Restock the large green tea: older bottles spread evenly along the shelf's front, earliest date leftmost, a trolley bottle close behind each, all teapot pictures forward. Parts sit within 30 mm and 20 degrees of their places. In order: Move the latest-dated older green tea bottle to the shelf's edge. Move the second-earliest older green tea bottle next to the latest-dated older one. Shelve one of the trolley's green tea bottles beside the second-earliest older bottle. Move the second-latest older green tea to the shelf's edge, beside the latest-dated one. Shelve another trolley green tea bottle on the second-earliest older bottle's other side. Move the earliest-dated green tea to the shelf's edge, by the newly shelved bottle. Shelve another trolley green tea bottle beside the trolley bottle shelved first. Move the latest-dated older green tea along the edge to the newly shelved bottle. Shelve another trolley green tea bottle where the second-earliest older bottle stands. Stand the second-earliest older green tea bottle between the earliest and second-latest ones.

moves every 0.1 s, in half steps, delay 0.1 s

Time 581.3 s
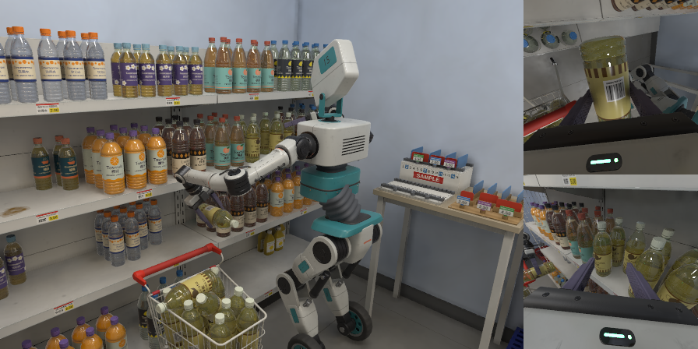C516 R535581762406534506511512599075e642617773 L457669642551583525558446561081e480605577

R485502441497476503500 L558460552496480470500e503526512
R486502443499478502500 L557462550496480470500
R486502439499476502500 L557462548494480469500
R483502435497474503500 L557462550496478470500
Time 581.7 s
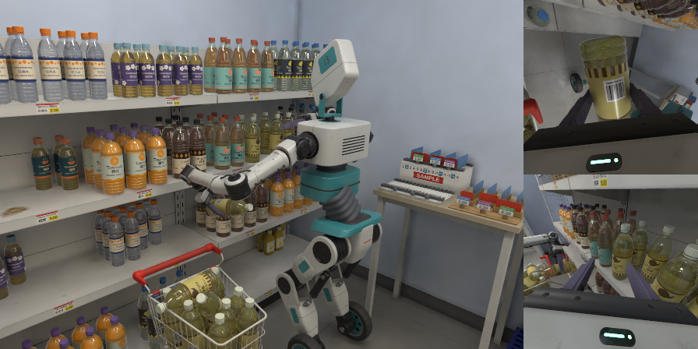C516 R531581749406533489492512599075e636620772 L470661654564570531534438571081e480610580

R485500436498474504500 L556460551496478470500
R488500435498474504500 L554460551496480470500
R488500440498476504500 L553460548494482469500
R490500445500478504500 L553458543492482468500
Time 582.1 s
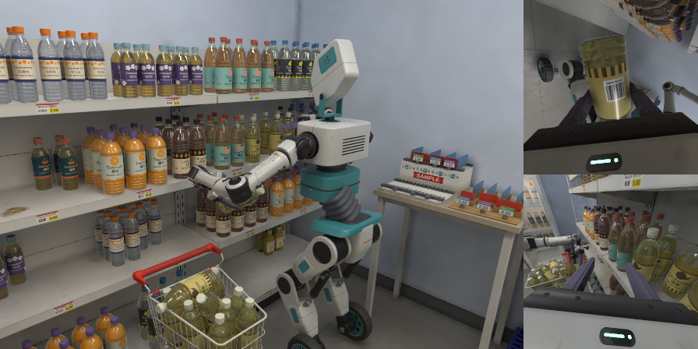C516 R528581735410530470473514595075e629622771 L482654665573556539507437577081e481614581

R493498442499476506500 L551454534490488469500
R495498438501476507500 L548448524487494470500
R495498438501476507500 L546446519485496469500
R497496439501474507500 L546444514484498467500
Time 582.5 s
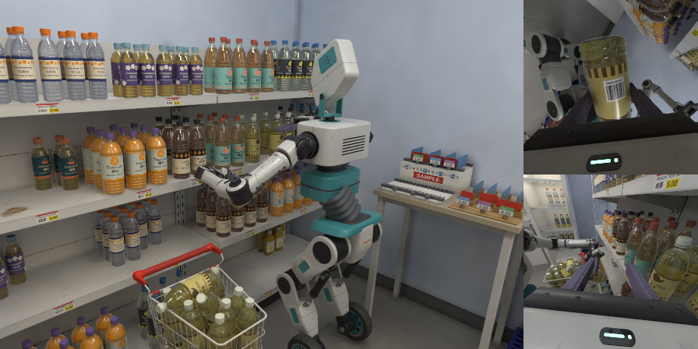C516 R525581721415527454455512589075e623624770 L494645673581541542485446583081e481616582

R498496442501476507500e463516485 L546444514482498466500e500512511
R498496446501478507500 L546444514483498468500
R497498444501476507500 L544444513483500468500
R498496442502476510500 L544442515482500466500
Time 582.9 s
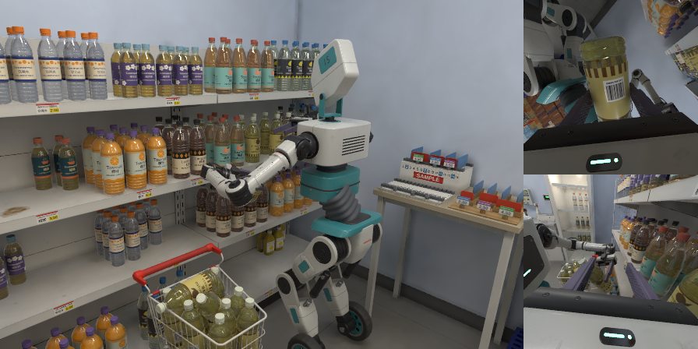C516 R524581708424523439439508579075e615627767 L504633676589526539472463589081e481617584

R498496440502476510500 L544442515482498466500
R498496440501476507500 L544444513483498468500
R498498451501480507500 L542444514483498468500
R499498462501484507500 L539448515485500469500
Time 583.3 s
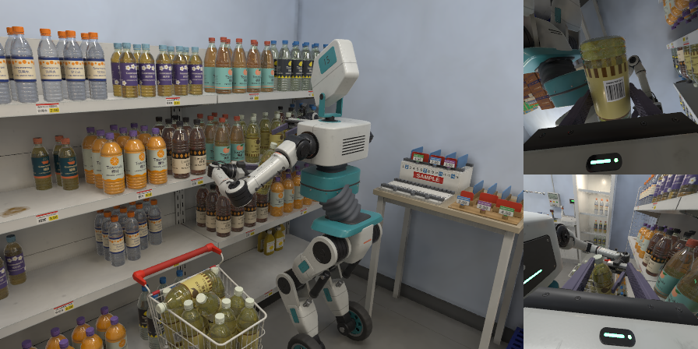C516 R524580695436519426425503566075e606629763 L514622679593508537465484592081e481618585

R501498474500488504500 L530460511488500477500
R499498482499492502500 L519472506493498486500
R500500491 L508484501497500492500
hold
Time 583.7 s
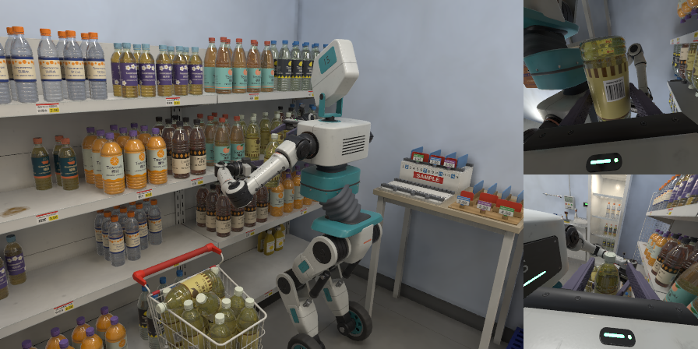C516 R523580689442517420419500558075e601629761 L521614682593496537463500593081e481619585

hold
hold
hold
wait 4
R494500489
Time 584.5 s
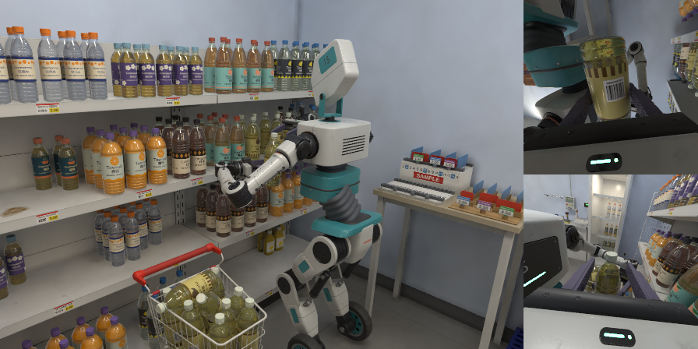C516 R523580688443517420419500558075e601629761 L521613682593495537463500593081e481619586

R484500477
R474500466 L501498498501498498500
R467500457
R465500451
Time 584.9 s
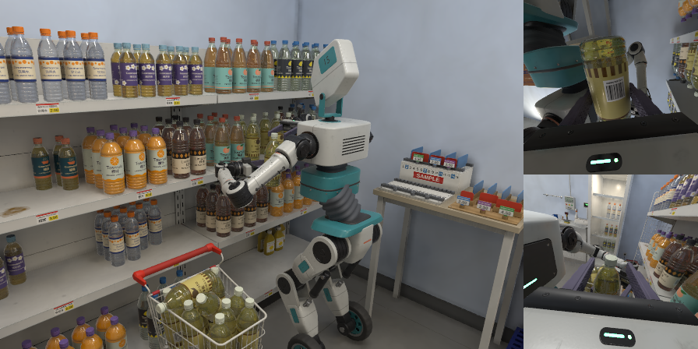C516 R519580683443517420419500558075e597629760 L521613682593495538462500593081e482619585

R468502455
R477500468499500502500
R487498481
R494500493
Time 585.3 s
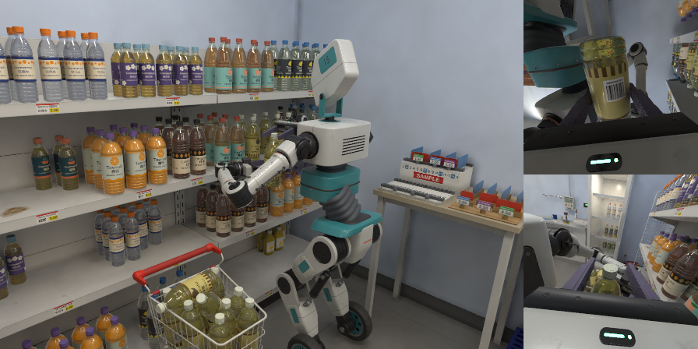C516 R512580674443517420418500558075e589628756 L521613682593495538462500593081e482619585

hold
hold
R503500499502500501460
R501500498502500501460
R500500500500500500460
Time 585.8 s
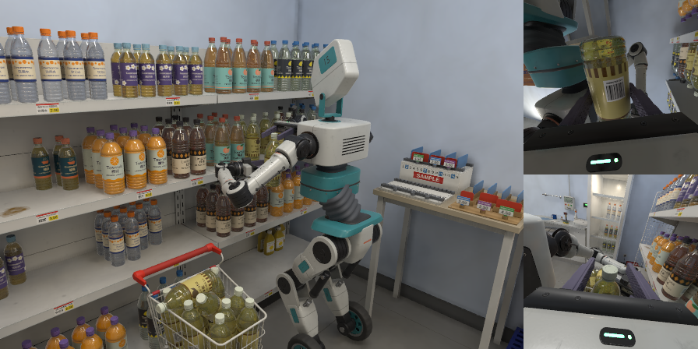C516 R512580673443517420419499558075e589627755 L521613682593495538462500593081e482619585

hold
hold
R502500501500500500460
R503500499500500500465
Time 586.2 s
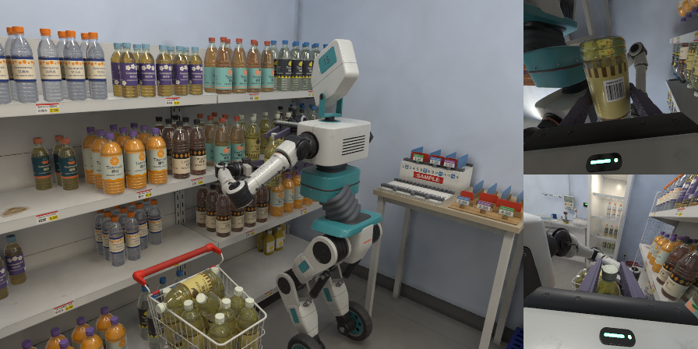C516 R512580674443517420419499558035e589627755 L521613682593495538462500593081e482619585

hold
hold
hold
hold
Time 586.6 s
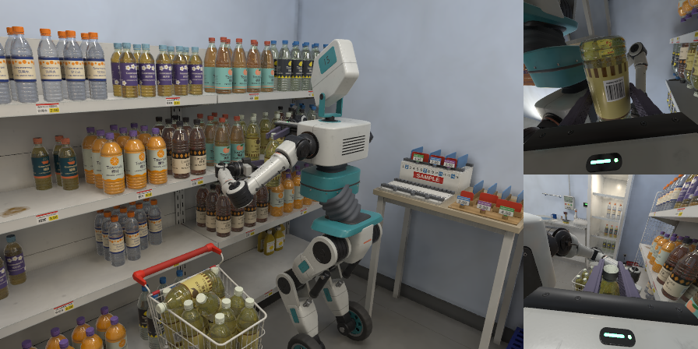C516 R512580673443517420419499558030e589627755 L521613682593495538462500593081e482619585

hold
L502498501500500500534
hold
R500498500
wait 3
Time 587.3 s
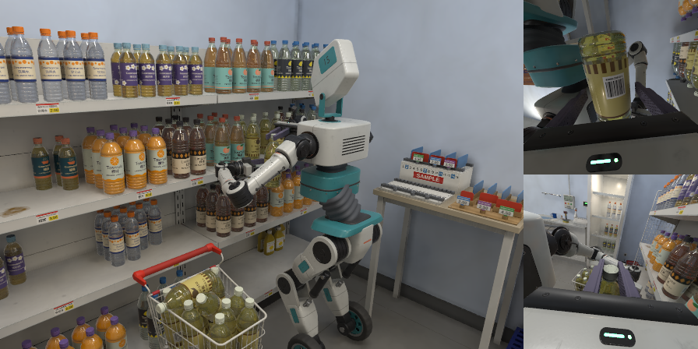C516 R512581673443517420419499558030e589628755 L521613682593494538462500593115e482619585

hold
hold
hold
R500496500 L480502491
L457502483
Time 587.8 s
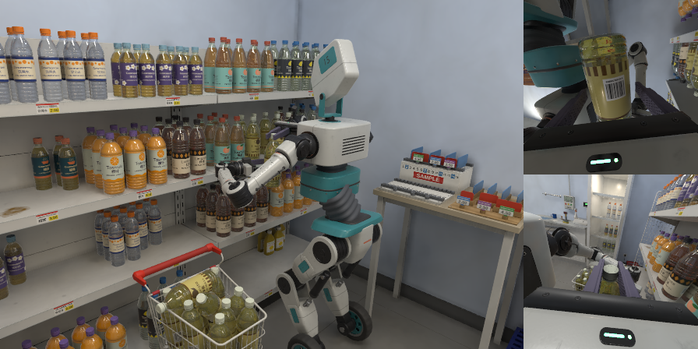C516 R512580673443517420419499558030e589628755 L521613682593495538462500593115e482619585

L439504475e496494500
L428504470
L430504471
L441504476
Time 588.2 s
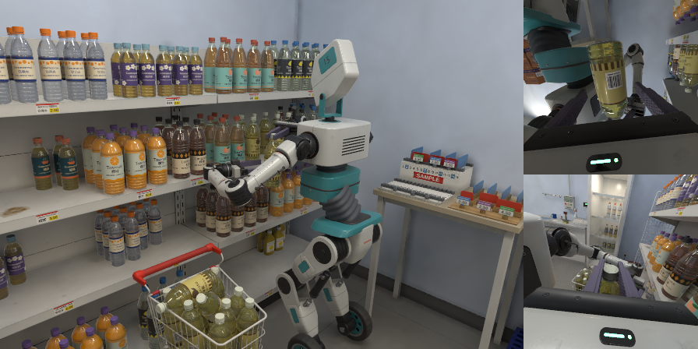C516 R512580673443517420419499558030e589628755 L506614676592495538462501593115e481617584

L467502485
L489500495
hold
hold
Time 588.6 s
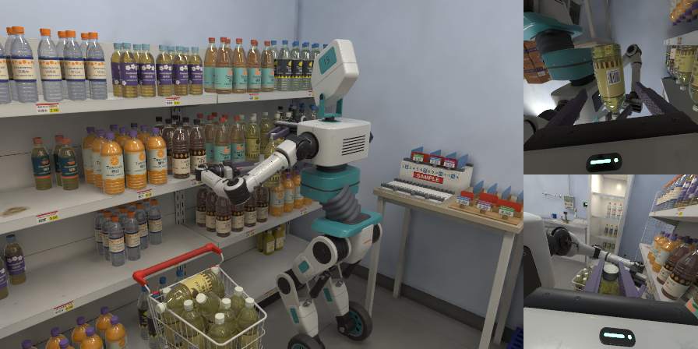C516 R512580673443517420419499558030e589628755 L500614673592495538462500593115e479616585

R506492516500504500500 L504492511503496497460
R514486537500510500500 L507484523509492495460
R524478563501516498500e532492527 L513472539514484493460
R532474585502522496500e543486537 L516462553518478489500
